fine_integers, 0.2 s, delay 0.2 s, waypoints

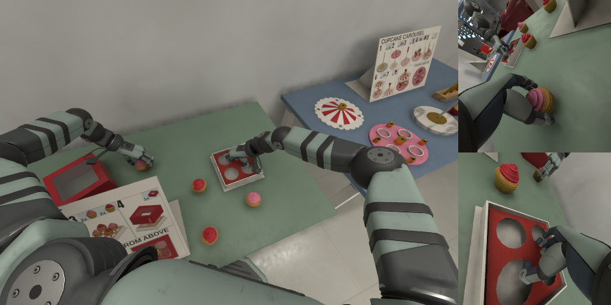R 506 85 22, -1 0 -100, 17 99 0, 25, tips 13 13 91, 14 65 91, 5 37 56, -9 35 50. L 408 452 34, 0 0 -100, -21 98 0, 62, tips 13 -2 105, 19 -77 106, 5 -77 105, -8 -34 56. Base. Head 14 55. Camera 124 20 656, 56 14 -82, 24 -97 0
50639,8467,2154,-2602,-31193,-14,2542,1311,1275,9051,1375,6491,9111,525,3663,5644,-872,3453,5047,40751,45157,3405,-3281,31239,-25,6246,1257,-188,10484,1945,-7705,10569,516,-7684,10518,-835,-3388,5578,0,0,0,2438,9582

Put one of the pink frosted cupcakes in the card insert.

50584,8432,1914,-2600,-31175,16,2586,1311,1175,9051,1375,6591,9111,523,3664,5634,-870,3456,5038,40796,45145,3294,-3265,31164,-118,5157,1257,-889,10484,1945,-7005,10569,516,-7211,10517,-759,-3386,5525,21,-3,1,2429,9553
